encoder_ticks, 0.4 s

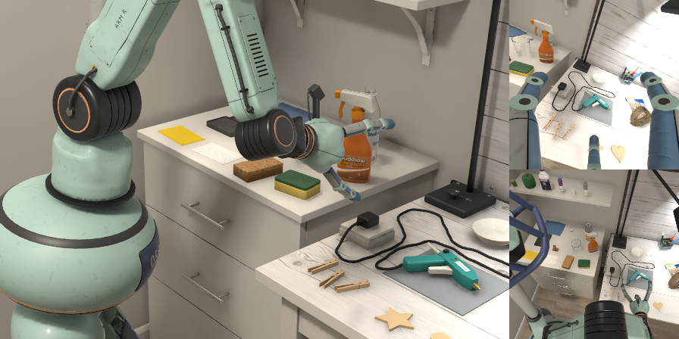R joints 31 17 132 91 70 -55, 439 -7 284, 60 71 -37, 72 -68 -14, 142, tips 0 -82 147, 71 41 147, -71 41 147. Torso joints 282. Camera 348 -1417 870, -6 91 -41, 100 7 2
2402,2245,3548,3078,2844,1425,142,0,-82,147,71,41,147,-71,41,147,282

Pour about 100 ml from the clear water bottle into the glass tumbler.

2193,2238,3494,3036,2616,1642,142,0,-82,147,71,41,147,-71,41,147,282
